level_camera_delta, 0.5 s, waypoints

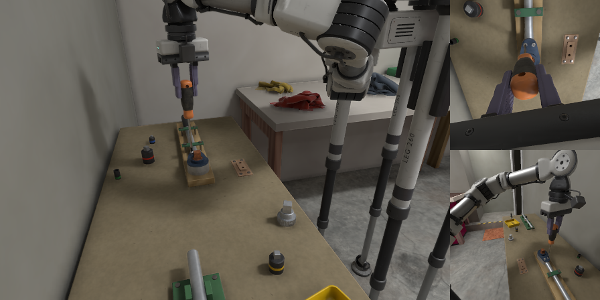R -102 173 690, -1 100 2, 92 1 40, 29. Camera 392, -2 44 90, 100 4 0

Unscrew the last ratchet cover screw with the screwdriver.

R499502499500373500491
